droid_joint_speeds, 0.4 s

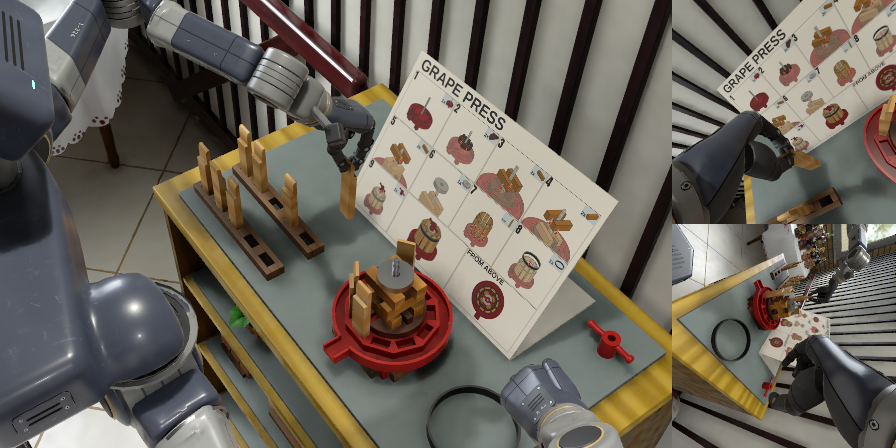R joints 87 84 -71 72 124 -87 -115, 466 -459 237, 57 1 -82, -3 100 0, 29, tips 15 16 125, 15 77 125, 6 43 74, -10 41 66, -21 39 60. L joints 27 102 -93 95 66 -73 73, 544 58 198, 0 0 -100, -100 2 0, 2, tips 14 -36 124, 21 -52 126, 9 -53 125, -10 -41 56, -22 -41 51. Torso joints 601. Base. Camera -27 -725 1143, 38 55 -75, 82 -57 0

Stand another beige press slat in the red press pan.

[0.00, 0.00, 0.00, 0.01, 0.00, 0.00, 0.00, 0.70, 0.000, 0.000, 0.000, 0.000, 0.000, 0.000, 0.000, 0.000, 0.000, 0.000, 0.000, 0.000, 0.000, 0.000, 0.000, -0.77, -0.07, -0.07, -0.62, -0.04, -0.13, 0.12, 1.00, 0.000, 0.000, 0.000, 0.000, 0.000, 0.000, 0.000, 0.000, 0.000, -0.002, -0.004, -0.001, 0.000, 0.000, 0.000, 0.002, 0.000, 0.000, 0.000]
